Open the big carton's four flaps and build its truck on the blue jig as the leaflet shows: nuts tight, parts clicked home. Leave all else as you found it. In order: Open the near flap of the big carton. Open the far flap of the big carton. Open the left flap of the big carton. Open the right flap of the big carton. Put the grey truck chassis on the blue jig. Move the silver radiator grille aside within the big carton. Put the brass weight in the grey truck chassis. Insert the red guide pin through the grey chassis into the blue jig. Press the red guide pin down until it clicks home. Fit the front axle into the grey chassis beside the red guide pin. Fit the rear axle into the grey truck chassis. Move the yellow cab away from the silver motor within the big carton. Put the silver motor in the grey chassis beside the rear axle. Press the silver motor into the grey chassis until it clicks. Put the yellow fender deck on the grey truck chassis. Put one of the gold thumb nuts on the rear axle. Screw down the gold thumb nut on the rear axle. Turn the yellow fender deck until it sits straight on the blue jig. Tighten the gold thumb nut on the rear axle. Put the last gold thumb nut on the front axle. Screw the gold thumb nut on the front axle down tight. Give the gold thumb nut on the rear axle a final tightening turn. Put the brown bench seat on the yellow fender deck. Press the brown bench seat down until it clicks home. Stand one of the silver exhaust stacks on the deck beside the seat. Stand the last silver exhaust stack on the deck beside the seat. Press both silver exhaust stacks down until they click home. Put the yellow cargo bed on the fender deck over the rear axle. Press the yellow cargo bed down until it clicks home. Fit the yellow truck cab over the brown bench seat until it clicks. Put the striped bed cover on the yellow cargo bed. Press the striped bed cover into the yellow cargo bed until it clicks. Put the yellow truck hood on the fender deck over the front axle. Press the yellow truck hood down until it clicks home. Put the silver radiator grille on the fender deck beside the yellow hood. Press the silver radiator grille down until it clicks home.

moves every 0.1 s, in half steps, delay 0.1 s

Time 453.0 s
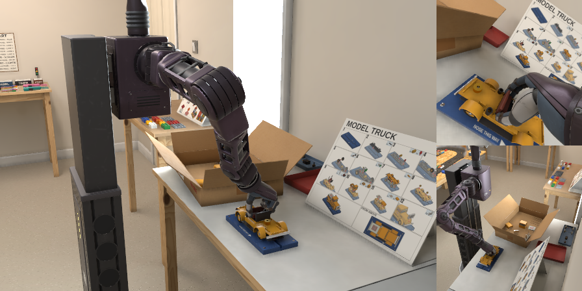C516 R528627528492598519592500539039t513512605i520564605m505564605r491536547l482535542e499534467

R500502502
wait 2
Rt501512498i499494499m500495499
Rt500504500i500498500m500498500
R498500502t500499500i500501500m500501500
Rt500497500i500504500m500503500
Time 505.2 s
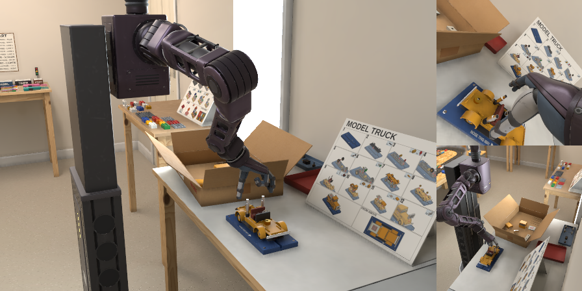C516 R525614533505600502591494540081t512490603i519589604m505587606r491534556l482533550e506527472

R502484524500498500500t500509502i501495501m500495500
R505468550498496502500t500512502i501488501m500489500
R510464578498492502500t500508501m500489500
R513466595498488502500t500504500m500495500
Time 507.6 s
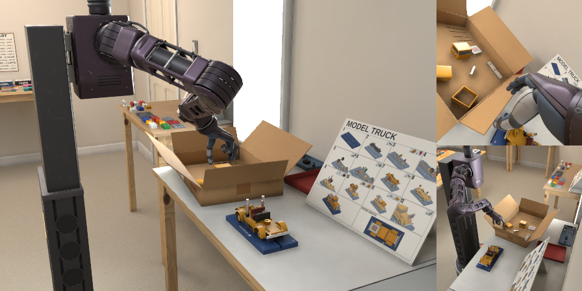C516 R499601569502600501585498552059t513503604i520575606m505575605r491534555l482533550e497534495

B467517500
B478511500
hold
hold
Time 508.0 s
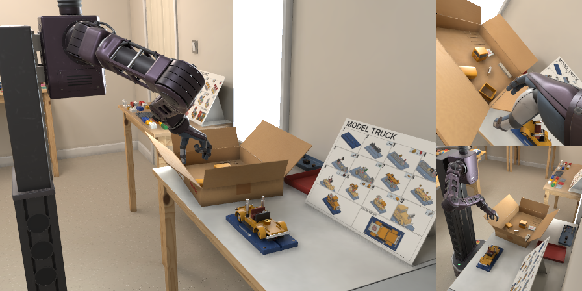C516 R481601570502600501585498552059t513503604i520575606m505575605r491534555l482533550e479534496

hold
hold
hold
hold
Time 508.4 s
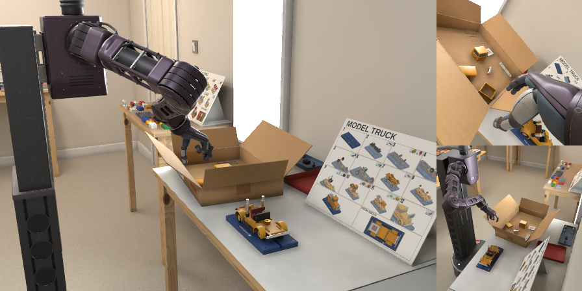C516 R483602570502600501585498552059t513503604i520575606m505575605r491534555l482533550e479534496

hold
hold
R516508524500498500500
R530516545500494502500
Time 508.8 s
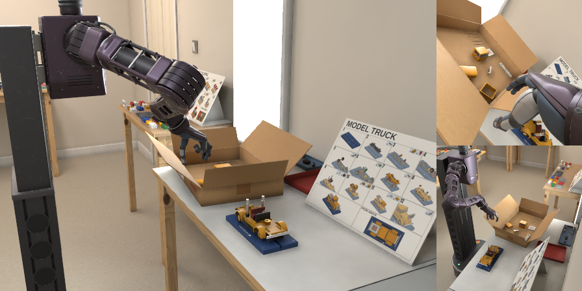C516 R482601570502600501585498552059t513503604i520575606m505575605r491534555l482533550e479534496

R542522566498492502500
R547528571498492502500
R544540563498492500500e527514562
R535550549500494500500
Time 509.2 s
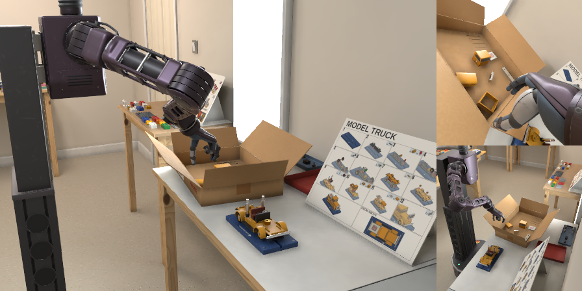C516 R490606582500600500583500556059t513503604i520575606m505575605r491534555l482533550e485537507

R519560529
R506564513
R499562504
R496554501
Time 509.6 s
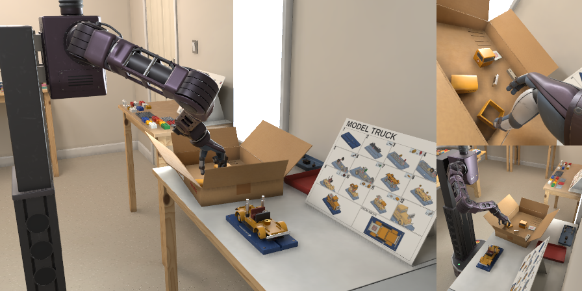C516 R495618589500600500581500559059t513503604i520575606m505575605r491534555l482533550e486543515

R498532500
R498512500
hold
hold
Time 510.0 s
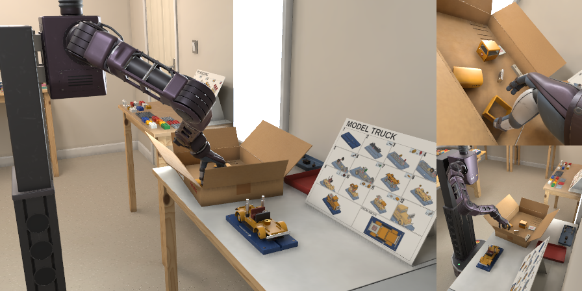C516 R495626589500600500581500559059t513503604i520575606m505575605r491534555l482533550e485547517

hold
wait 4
R498504502e503498506
R496514503
R496528503
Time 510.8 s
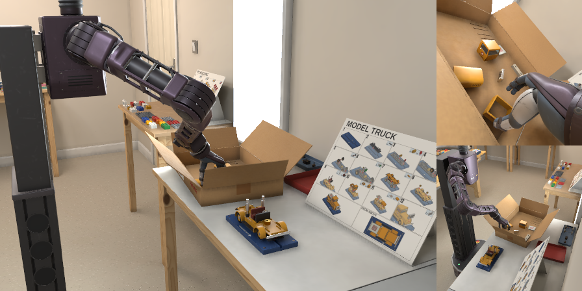C516 R495627589500600500581500559059t513503604i520575606m505575605r491534555l482533550e485547517

R496538501
R498536502
R498528502
R498516500
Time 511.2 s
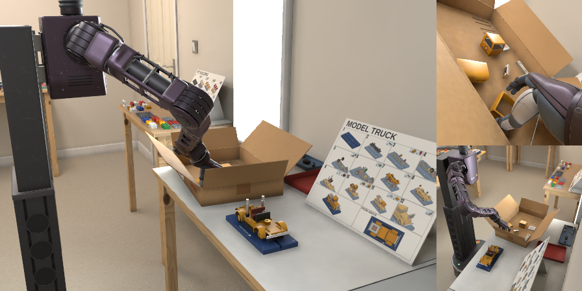C516 R495634589500600500581500559059t513503604i520575606m505575605r491534555l482533550e483551519

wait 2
R498500500
hold
Rt500507500i500497499m500495500
hold
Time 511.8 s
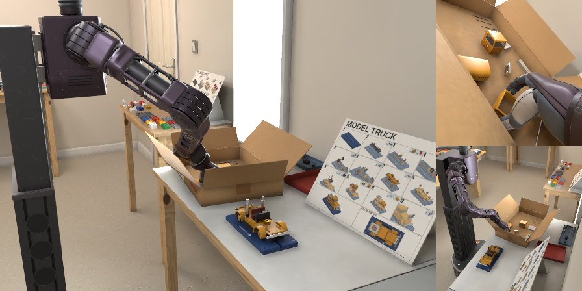C516 R495635589500600500581500559059t513503604i520575606m505575605r491534555l482533550e483552519

Ri500496500m500495500
Rt500505500i500494500m500495500
Rt500505500m500495500
Ri500495500m500495500
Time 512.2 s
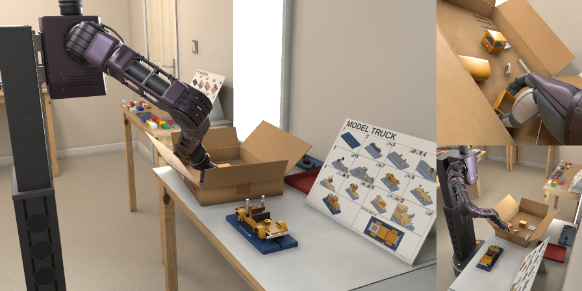C516 R495635589500600500581500559046t513511604i520569605m505569605r491534555l482533550e483552519

Rt500502500i500499500m500499500
Rt500508499i500497500m500497499r500500499l500500499
Rt501514499i499494500m500495499r500500497l500500498
Rt501516498i499493500m500493499l501500498
Rt501516498i499492499m500492499l501500498
Ri499491499r500500498l501501498
Rm500491498r500500498
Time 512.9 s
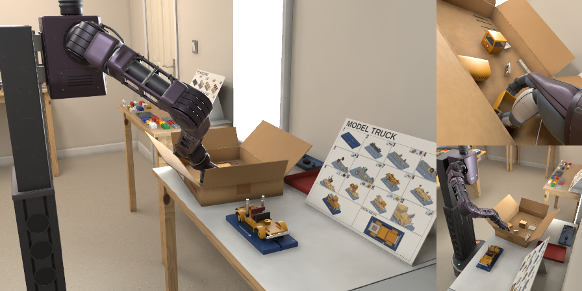C516 R495635589500600500581500559042t513512605i520567605m506567605r492534552l482533547e483552519

Rr500500498l500500498
hold
R498494502m499492498r500500498l500500498
R498468502
R498436502e516462485
R500414500i500492499r500501498l500501498e521446482
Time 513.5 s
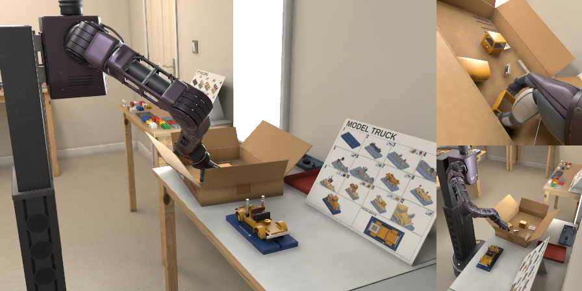C516 R495633589500600500581500559042t513512605i520567605m505567605r492534550l482534545e483551519

R500410500
R500408500
R503406495
R512408478498504500500
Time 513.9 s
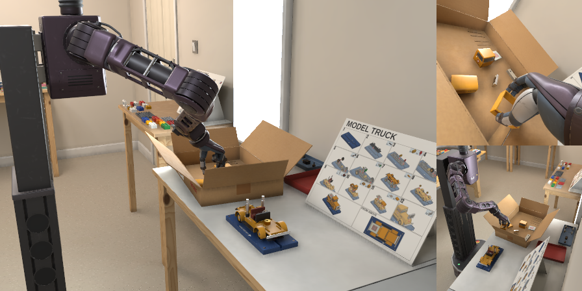C516 R495614589500600500581500559042t513512605i520567605m505567605r492535548l482535543e487541514

R523416459500506500500r500501499e495438448
R535434435500510500500e482440432
R545454419500512500500
R549484410500514500500
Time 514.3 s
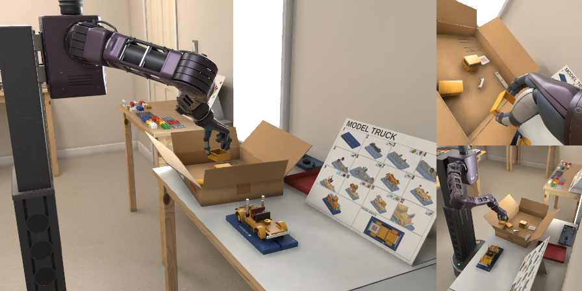C516 R500597580500600500583500555042t513512605i520567605m505567605r492535547l482535543e486529504

R551514410500514500500
R548542414498512500500
R543562421498512500500
R543572423500512500500
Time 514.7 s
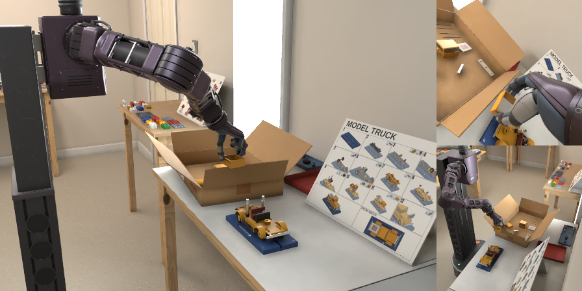C516 R511599562500600500588500547042t513512605i520567605m505567605r492536547l482535543e478525491

R540574430500510500500e491514494
R527566448500508498500
R515558469
R507550483
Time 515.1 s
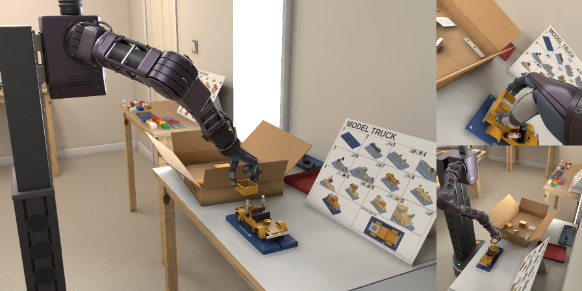C516 R519614547500600500591500541042t513512605i520567605m505567605r492536547l482535543e475529489

R505538491
R501522496
hold
R498500502
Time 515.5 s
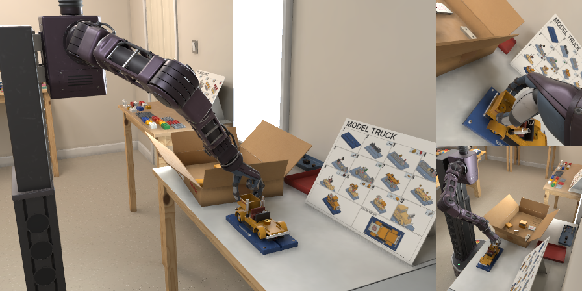C516 R520622544500600500592500540042t513512605i520567605m505567605r492536547l482535543e475533491

R498500502
hold
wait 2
R498500500
R500502500498500502500
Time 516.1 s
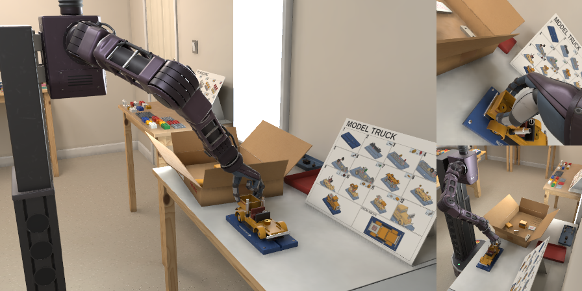C516 R520623544500600500592500540042t513512605i520567605m505567605r492536547l482535543e475533491

R500504502t500516497m501493499
R500504502
hold
R498502500
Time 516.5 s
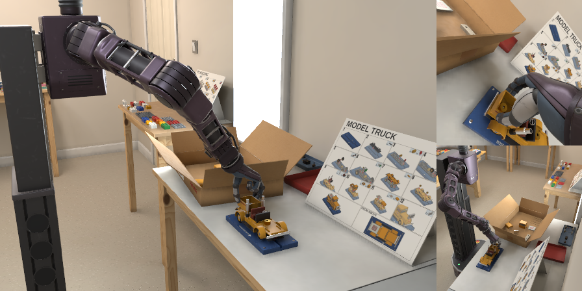C516 R520624544499600499592501540042t512512605i520567605m506567605r492536547l482535543e476534492

hold
R498500502
hold
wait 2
R498500500499500496500
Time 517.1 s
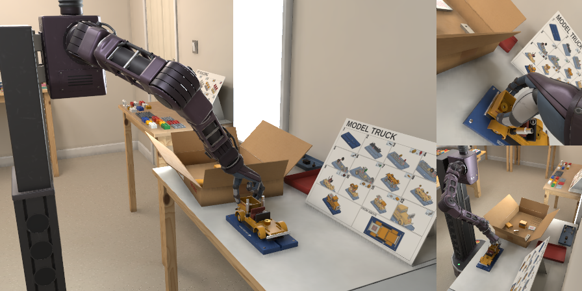C516 R520624544499600499592501540042t512512604i520567605m506567605r492536547l482535543e476534492

R498504500501502494500
R498506500t502516497i499492499m499492498
R500506502500502498500
hold
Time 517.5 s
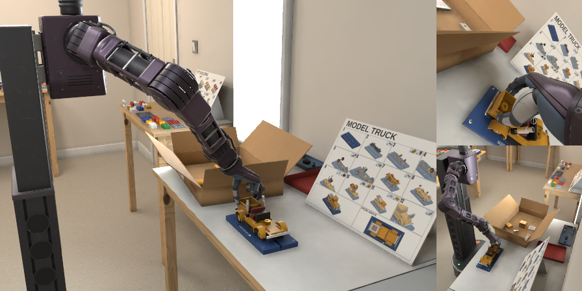C516 R520625544502600500592498539042t512512604i520567605m506567605r492536547l482535543e475535491

R498502502
hold
hold
hold
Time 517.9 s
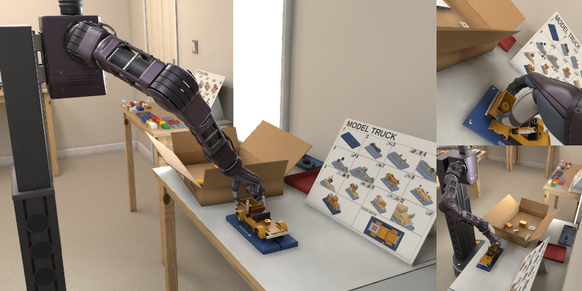C516 R520625544502600499592498539042t513512604i520567605m505567605r492536547l482535543e475536492

Rt502514498i499493499m500493499
Rt501506500i500497500m500497500
Rt500499500i500501500m500501500
Rt500497500i500503500m500503500
Rt500496500i500505500m500505500
Rt500494500i500506500m500506500r500500502l500500502
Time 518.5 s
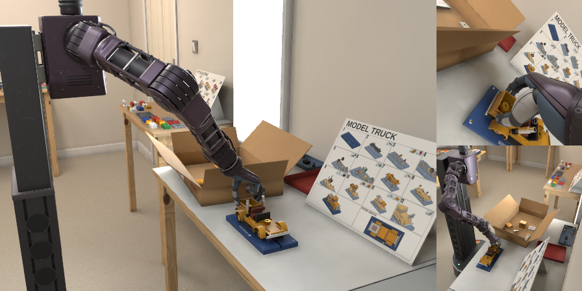C516 R520625544502600499592498539046t513510604i520569605m505569605r492536547l482535543e475536492

Ri500504500m500503500r500499503l500499503
Rt500497500i500501500r500498506l500499505
Rr500499505
Rr500500503
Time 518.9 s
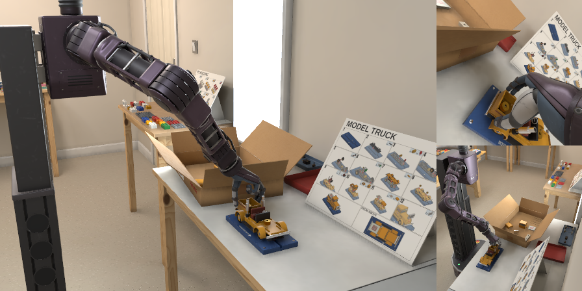C516 R520625544502600499592498539056t513505604i520574605m506573605r492534550l482534546e475536492

Rt500501500r500500502l500500501
Rr500500502l500500501
R498496502
R498484500l501499502
R498472500r500500501
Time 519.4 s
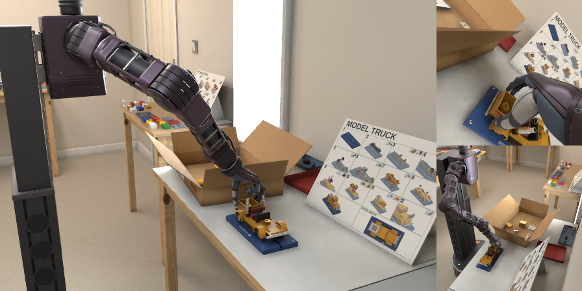C516 R520625544502600499592498539055t513506604i520573605m506573605r492534555l481534549e475536492

R500474500
hold
R498496502
hold
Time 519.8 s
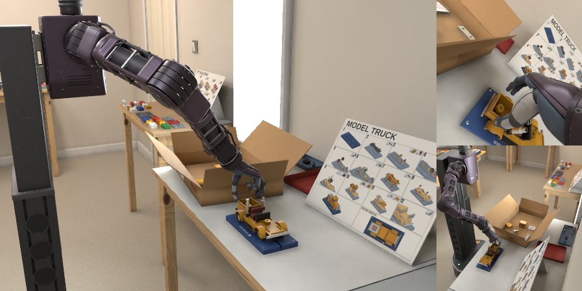C516 R520621544502600499592498539055t513506604i520573605m506573605r492534555l482533550e475533490

hold
R501500496500498502500t500504500i500497500m500496500
R504502489501498504500t500507500i500492500m500491500
R504502489t500508500i500497500m500496499r500500499l500500499
R501500494500500502500t500504500i500497500m500496500r499500500l500501500
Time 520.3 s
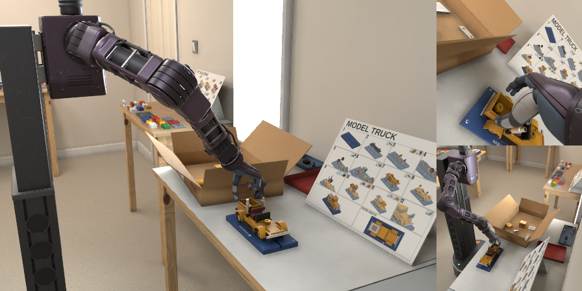C516 R521621543501600500592499539049t513508605i520570606m505570606r492534555l482533550e475533490

Rt500504500i500495500m500495500
Rt500504500i500495500m500495500
R500500502i500495500m500496500
Rt500507499i500496499m500496499r501500500l500499500
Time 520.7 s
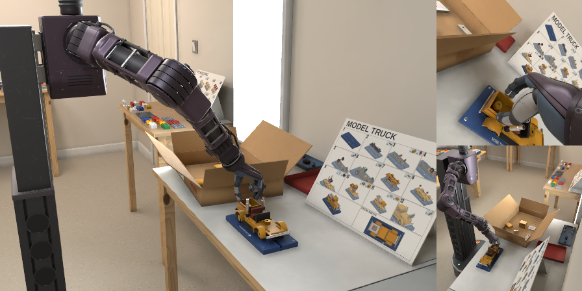C516 R521621542500600500592500539037t513514605i520564606m505563605r491534555l482533550e475532490

Rt501518496i499491498m500491497r501500498l500500498
Rt500505499i500497499m500497499r501500500l500499500
Rt500496501i500502501m500502501
Rr500500501
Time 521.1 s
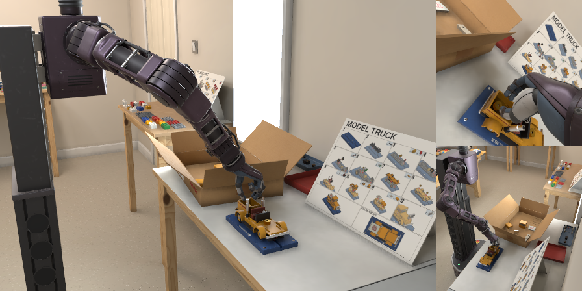C516 R521622542500600500592500539017t513527602i519557604m505556603r492534554l482533549e475532490

R496504501500498500500i500503501m500504501
R496506501
R498508500
R498508500
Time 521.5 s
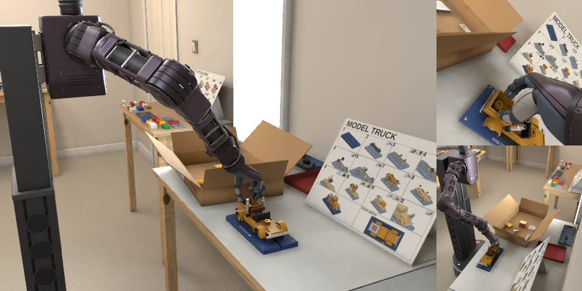C516 R521622542500600500592500540031t513518605i520562606m506562605r492534555l482532550e475533490

R498508500
R498510500
R498514500
R498516498
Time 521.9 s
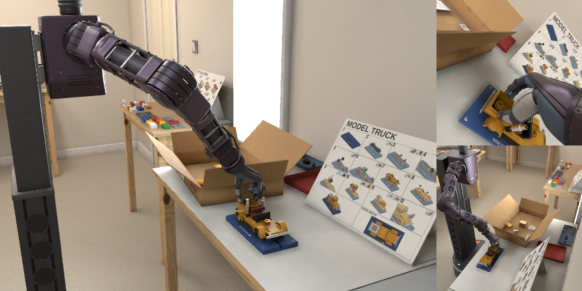C516 R521623542500600500592499540032t513517605i520561605m505562605r492534555l482532550e475533490

R498518498
R498520498m500500501
hold
Rm500501501
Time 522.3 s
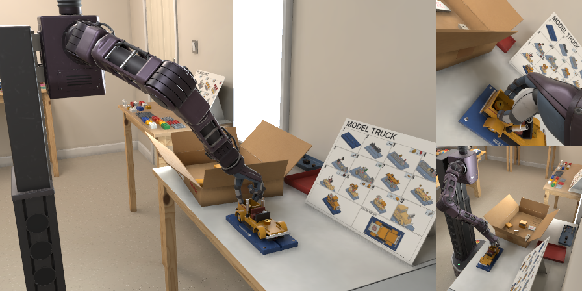C516 R521623542501600501592499540032t513517605i520561605m505561605r492534555l482532550e474534490

hold
R498514498i501501501
R498502500
R498494502i501501501m500502501
R498492502498502502500i500501500e507488503
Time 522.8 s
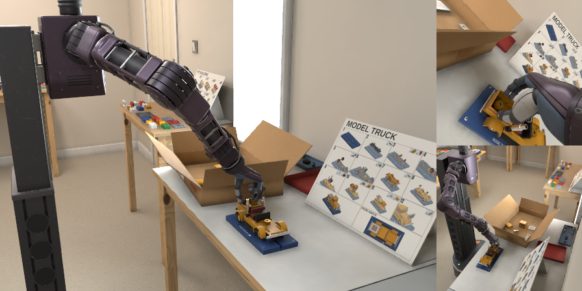C516 R521623542500600500592499540032t513517605i520561606m505561606r492534555l482532550e474534490

R498490502
R498492502m500499500
R498496502m500499499
Ri500499500
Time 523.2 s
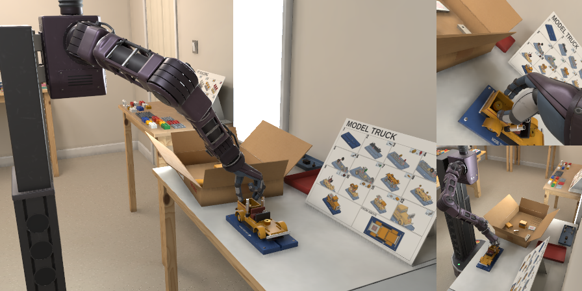C516 R521622542500600500592500540033t513517605i520562605m505562606r492534555l482532550e475532490

hold
hold
R497468507t500488500i500512500m500512500
R497438515t500481500i500519500m500519500
R492428536
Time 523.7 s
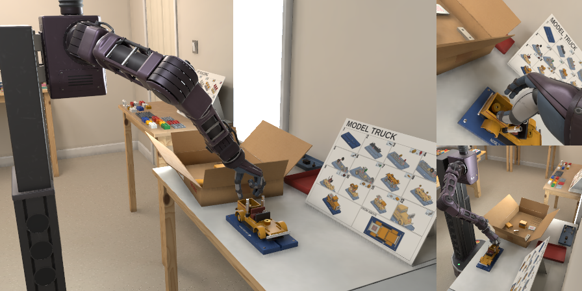C516 R521617543500600500592500539042t513512605i520567606m506567605r492534555l482532550e475531489

R486432561
R484446584500502500500
R485460598
R482474605e545506561
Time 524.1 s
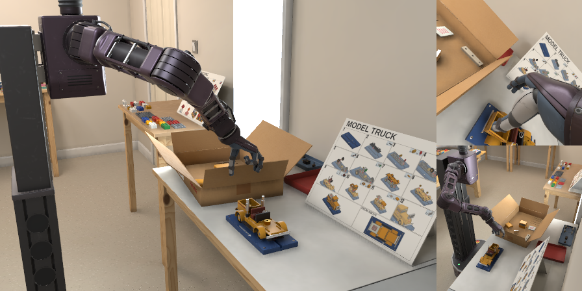C516 R519605556500600500592500539069t513498605i520580605m505580605r492534555l482532550e477526491

R482480605500502500500e547508573
R480490607e545514581
R481498609500502500500
R480508607500502500500
